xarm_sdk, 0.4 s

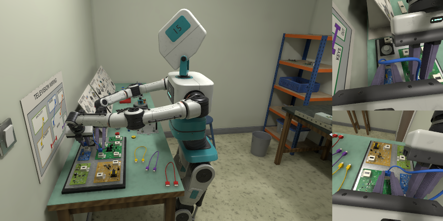R 543 101 932, 0 67 -74, 100 0 0, 20. L 631 46 931, -1 -57 -82, -100 1 0, 20. Base. Camera 364 1166 1565, -15 -92 -37, -99 16 2
right.set_servo_cartesian([543.4, 101.4, 931.5, 179.8, -42.1, 90.1])
right.set_gripper_position(130)
left.set_servo_cartesian([631.3, 46.3, 930.5, 179.9, -34.7, -90.6])
left.set_gripper_position(131)
base.move(0.0, 0.0, 0.0)

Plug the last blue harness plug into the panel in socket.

right.set_servo_cartesian([542.8, 103.1, 924.2, 178.9, -42.4, 90.6])
right.set_gripper_position(2)
left.set_servo_cartesian([630.0, 47.5, 922.7, 179.7, -34.7, -90.5])
left.set_gripper_position(0)
base.move(0.1, 0.0, 0.0)
